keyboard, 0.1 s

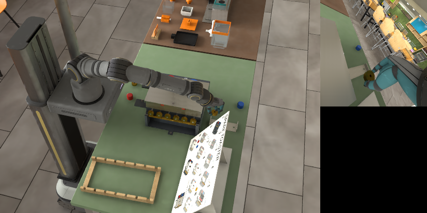R 206 1317 1061, 0 100 0, 97 0 25, 15, tips 13 20 105, 12 57 106, 5 37 55. Base. Camera 1458, -2 77 64, 100 3 0

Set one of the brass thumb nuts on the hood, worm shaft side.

> a1 r11 e1 x15
